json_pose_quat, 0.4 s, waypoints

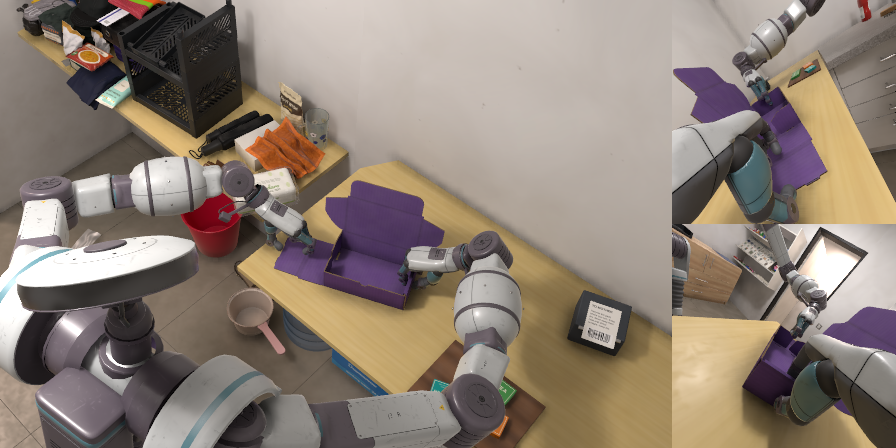R 732 -172 937, -2 26 -96, -26 93 26, 0, tips 22 43 153, 25 69 153, 9 57 76. L 649 139 918, 6 -19 -98, -26 95 -19, 35, tips 23 -20 140, 23 -97 141, 8 -54 93. Base. Camera -294 -599 2486, 53 34 -77, 57 -82 3
{"right": {"position": [0.732, -0.172, 0.937], "rotation": [0.008, -0.129, 0.983, 0.133], "gripper": 0.000, "thumb": [0.022, 0.043, 0.153], "index": [0.025, 0.069, 0.153], "middle": [0.009, 0.057, 0.076]}, "left": {"position": [0.649, 0.139, 0.918], "rotation": [0.015, -0.133, 0.986, -0.097], "gripper": 0.035, "thumb": [0.023, -0.020, 0.140], "index": [0.023, -0.097, 0.141], "middle": [0.008, -0.054, 0.093]}, "base": [0.000, 0.000, 0.000]}

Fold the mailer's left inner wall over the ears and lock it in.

{"right": {"position": [0.731, -0.171, 0.922], "rotation": [-0.001, -0.129, 0.983, 0.132], "thumb": [0.022, 0.051, 0.150], "index": [0.026, 0.064, 0.152], "middle": [0.009, 0.056, 0.078]}, "left": {"position": [0.651, 0.138, 0.907], "rotation": [0.014, -0.133, 0.986, -0.096], "index": [0.023, -0.096, 0.141], "middle": [0.008, -0.054, 0.094]}}
